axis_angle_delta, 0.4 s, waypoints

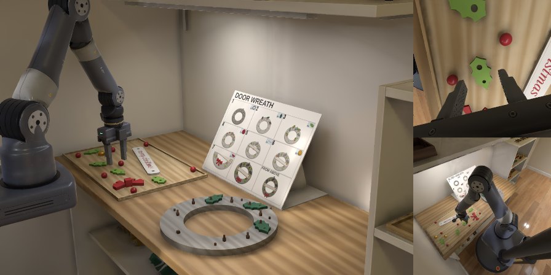R 392 171 858, 0 0 -100, 96 29 0, 53. Base. Camera -245 -1414 1460, 51 80 -30, 84 -54 -3

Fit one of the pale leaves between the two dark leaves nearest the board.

position: -0.3 -0.1 -3.8; rotation: -0.18 0.20 -0.96 0.5
base: 0.0 0.0 0.0
